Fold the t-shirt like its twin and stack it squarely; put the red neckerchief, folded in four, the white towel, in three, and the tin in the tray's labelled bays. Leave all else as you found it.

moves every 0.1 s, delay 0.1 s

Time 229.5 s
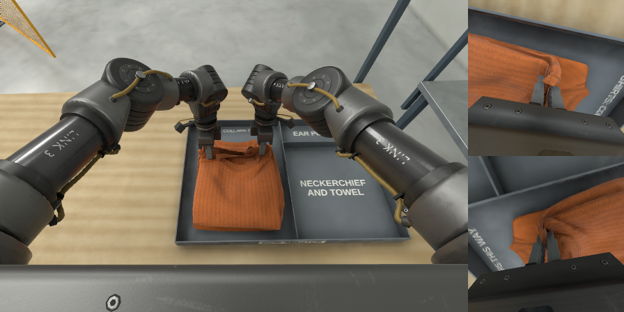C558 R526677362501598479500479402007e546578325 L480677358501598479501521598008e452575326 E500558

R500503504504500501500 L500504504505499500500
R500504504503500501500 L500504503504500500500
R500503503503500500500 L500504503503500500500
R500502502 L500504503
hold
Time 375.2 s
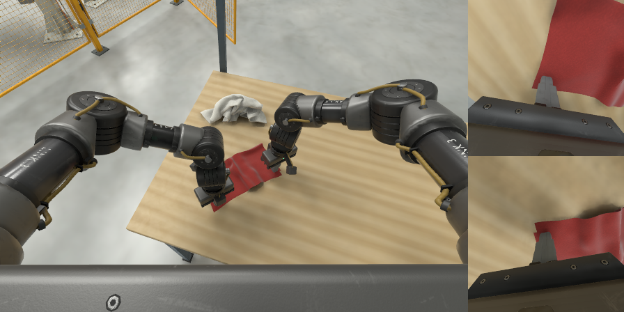C558 R540688350500600500413500451000e583583324 L486688317500600500586500550000e432590322 E500558

R508501503 L493501497
R506501503 L495501497
R505501502 L496501498
R504501502
hold
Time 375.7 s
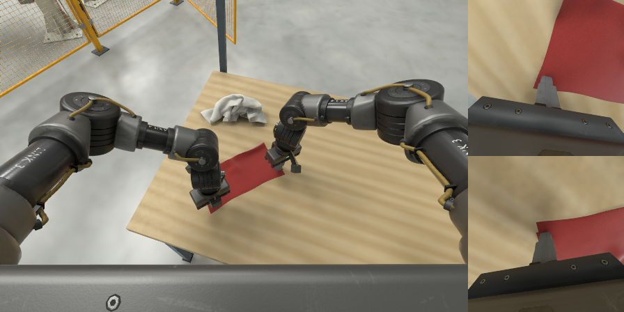C558 R542688351500600500413500451000e584583324 L484688316500600500586500551000e430590322 E500558

hold
hold
R501497501 L499497500
R501492500 L499492500
R500487500 L499487503
R499485498500500500511 L498485507500500500511
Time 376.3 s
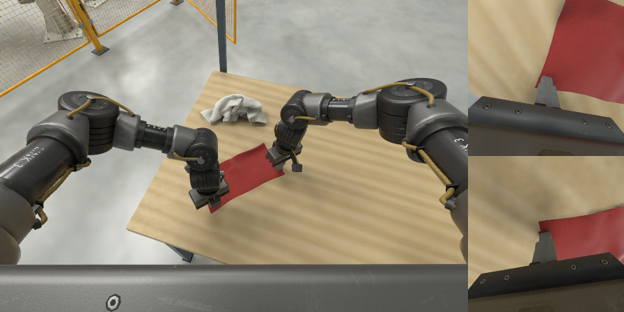C558 R543686351500600500413500451000e585581324 L483686316500600500586500550000e429588323 E500558

R496488496501500501500 L496487515
R493493495501500501521 L493491522499501500521
R493497494 L492495528
R493498494501500500509 L491497530499501499510
R492498493 L491497531499501499500
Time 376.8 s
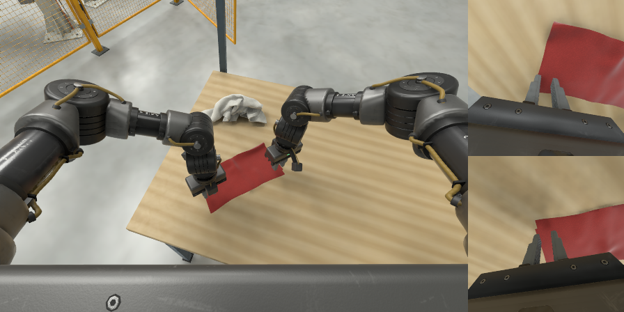C558 R540681349499600501413500451028e587580324 L480681326500600499587500550028e426583324 E500558

R492498493501500501510 L491496530499500499509
R491499493501500501500 L494497528
R489500492501500501510 L498498528499501500510
R483501490 L508499524
R479502488500500500510 L518501520500500500510
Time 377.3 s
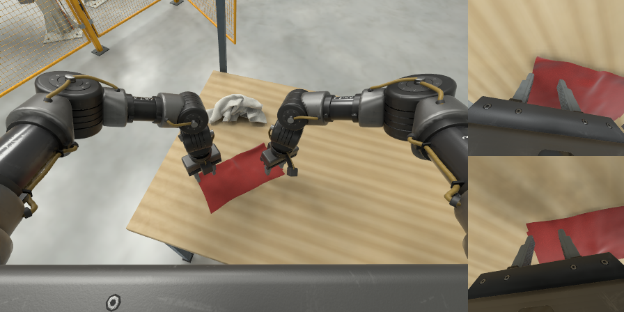C558 R535681345498600503413500451050e585581324 L478679342501600497587501548050e429580326 E500558

R475502486e481503502 L524502516
R474502485500500500510e479504502 L527503515501500500510
R472502485e478505501 L528503514
R473503485500500500507e478507500 L528503514500500500507
R476502487e480505500 L526502513
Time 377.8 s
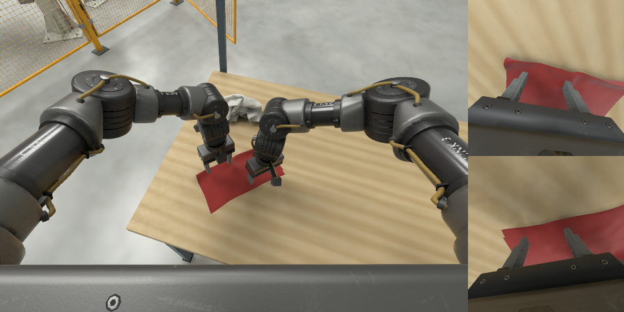C558 R522682338498600503413500452076e574584325 L491681350501600497587500549076e447581325 E500558

R480502489500500500503 L522502511501500500503
R484502492 L516501509
R489501494 L511501506
R494500497
L502500501
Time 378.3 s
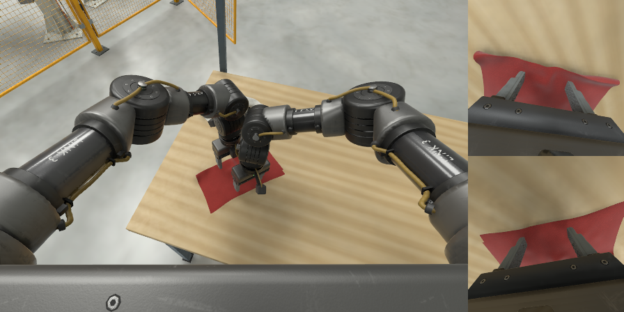C558 R513683333498600503413500452080e568586325 L500682355501600497587500549080e459582323 E500558

R500500500
hold
hold
R500501500 L500502500
R500502500 L500503500
R499504500 L500505500
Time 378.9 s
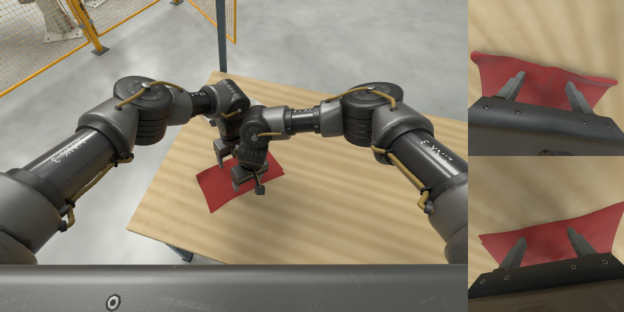C558 R513683333498600503413500451080e568586325 L500682355501600497587500549080e459582323 E500558

R499505500 L500506501
R499506500500501500500 L501507502500501500500
R499506501 L501508503
R499506501 L501508502e507509494
R499505500 L500507501e505509495
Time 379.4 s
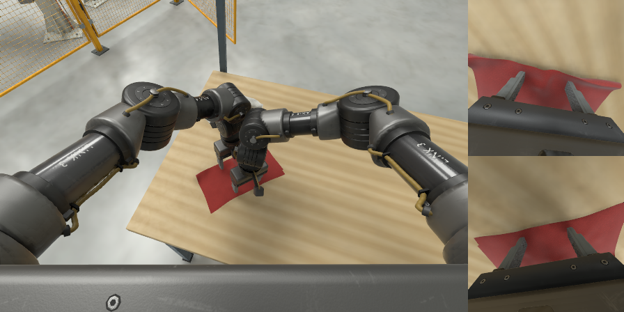C558 R512686334498600503412500452080e566588324 L500686356501600497588500548080e463585320 E500558

R499504500499501499500 L500505501500501500500e504505495
R499503500 L500503500e504503497
R500501500500500500500
L500501500
R500500500
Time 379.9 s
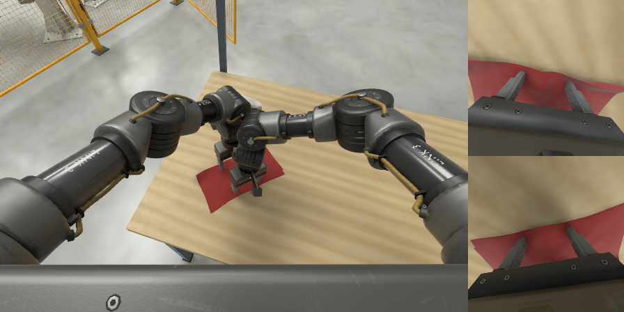C558 R512688334499600502412500453080e566589323 L500688356501600497588500547080e464587319 E500558

hold
hold
hold
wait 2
R500501500 L500501500
R500502500
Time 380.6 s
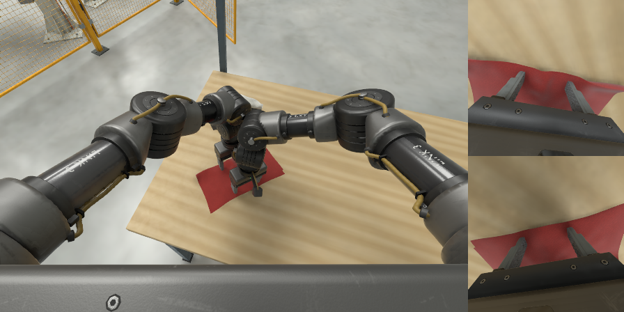C558 R512688334499600503412500453080e565589323 L500688356501600497588500547080e465587319 E500558

L500502500
R500502500
hold
R500502500500500500490 L500502500500500500490
R500502500500500500490 L500502500500500500490
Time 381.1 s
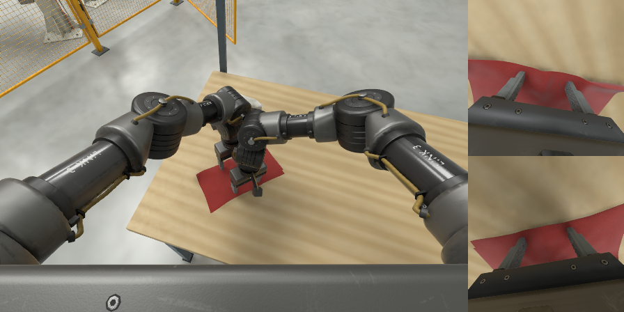C558 R512688334499600503412500453080e565589324 L500688357501600498588500547080e465587319 E500558

R500502500500500500490 L500502500500500500490
R500502500500500500504 L500501500500500500504
hold
L500502500
R501502500500500500490 L500502500499500500490
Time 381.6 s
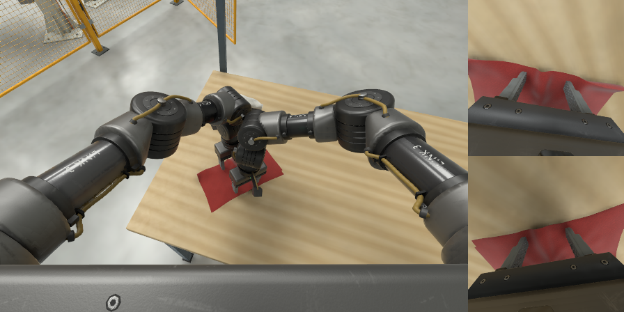C558 R512688334499600503412500453074e566589324 L500688357501600498588500547074e465587319 E500558

R501502500500500500490 L500502500499500500490
R501502500500500500490 L500502500500500500490
L499502500500500500497
R500502500500500500504 L499502500500500500504
hold
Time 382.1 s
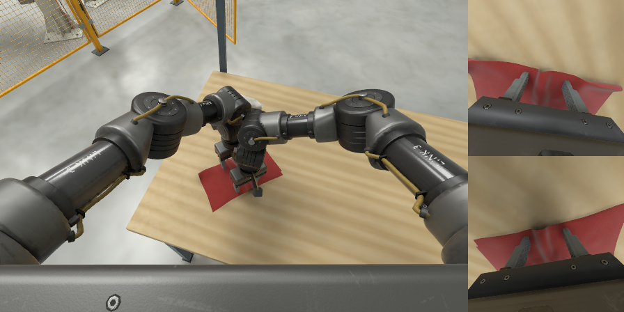C558 R512688334499600503412500453068e566589324 L500688357501600498588500547068e465587319 E500558

R500502500500500500490 L499501500500499500490
R500502500500500500490 L499501500500499500490
R500502500500500500490 L499502500499500500495
L500502500499500500504
R501502500500500500504 L500502500500500500500
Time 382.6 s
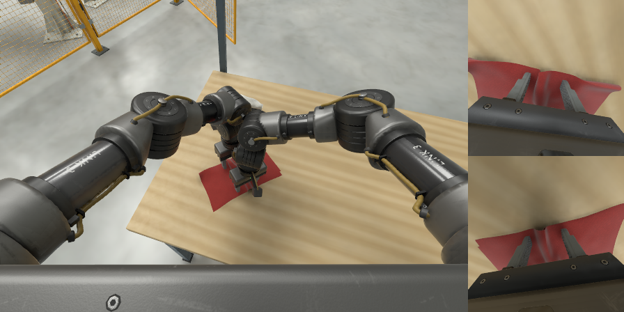C558 R512688334499600503412500453058e566589324 L500688357501600497588500547062e465587319 E500558

hold
R501502500500500500497 L500502500500500500490
L500501500500500500490
L500502500500500500490
L500502500500500500490
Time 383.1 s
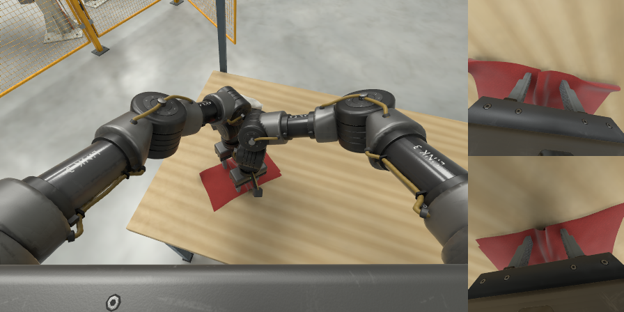C558 R512688334498600503412500453055e566589324 L500688357501600498588500547052e465587319 E500558

L500502500499500500504
L499501500
R500502501500500500492 L499502499500500500503
hold
L500502500
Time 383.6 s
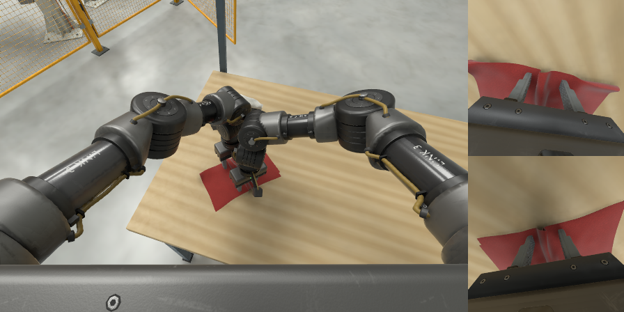C558 R512688334498600503412500453047e566589324 L500688357501600498588500547050e464587319 E500558

hold
R500502500500500500495 L500502500500500500490
L500502500500500500490
L499502500499500500504
hold
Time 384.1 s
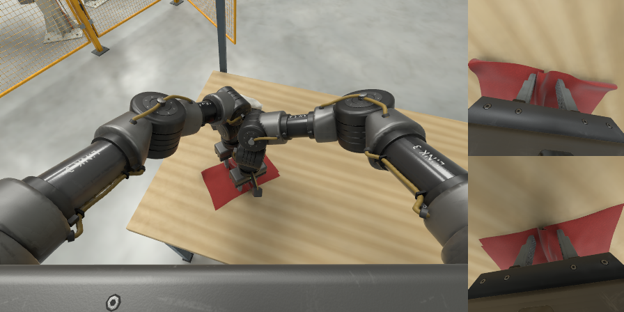C558 R512688334499600503412500453042e566589324 L500688357501600497588500547040e465587319 E500558

L500501500500500500500
L500502500
R501502500500500500493 L500502500500500500490
L500502500500500500490
L500502500500500500490
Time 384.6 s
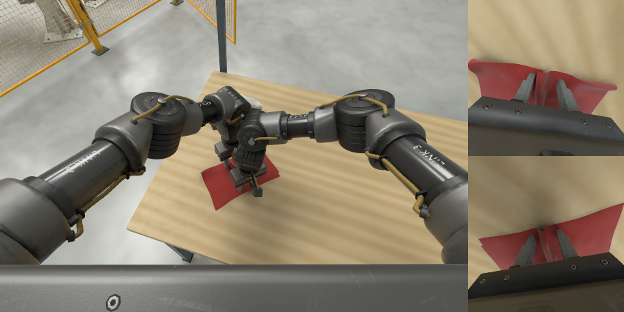C558 R512688334498600503412500453036e566589324 L500688357501600498588500547035e465587319 E500558

L499502500500500500503
R500502501500500500494 L499501500500500500496
L500502500
hold
hold
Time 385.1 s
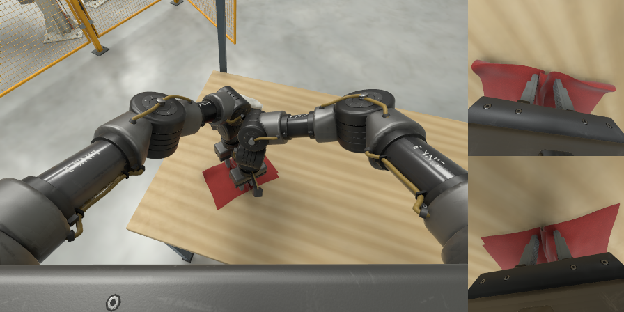C558 R512688334498600503412500453030e566589324 L500688357501600498588500547031e464587319 E500558

R501502500500500500494 L500502500499500500492
hold
hold
L499502500500500500503
hold
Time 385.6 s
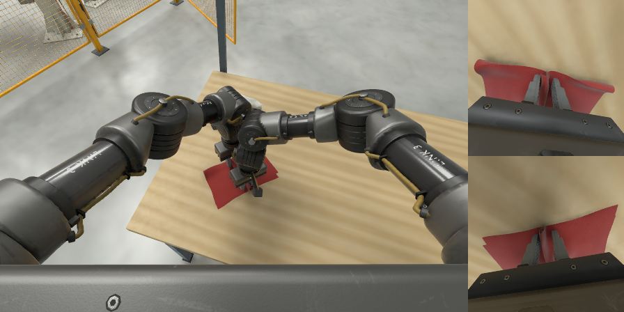C558 R512688334498600503412500453024e566589324 L500688357501600498588500547024e465587319 E500558

hold
hold
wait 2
R500502500500500499492 L500501500500500500490
L500501500500500500490
L499502500500500500490
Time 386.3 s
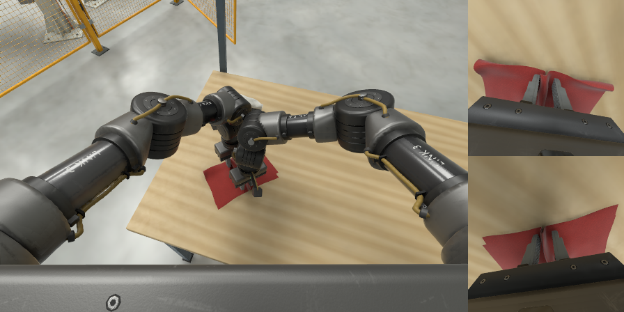C558 R512688334499600503412501453017e565589324 L500688356501600498588500547019e465587319 E500558

L499502500500500500490
hold
L500501500
R501502500500500500494
hold
